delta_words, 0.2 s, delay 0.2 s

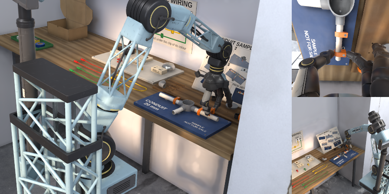R 336 832 1666, 1 100 1, 69 -2 73, 31, tips 0 -29 175, 30 99 175, 0 25 177, -30 99 175. Base. Camera 896, 2 43 90, 100 -5 0

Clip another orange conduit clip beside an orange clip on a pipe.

R down 5 away 1 tipaway 0 close 16t500520493i500502499m500471489r500501499
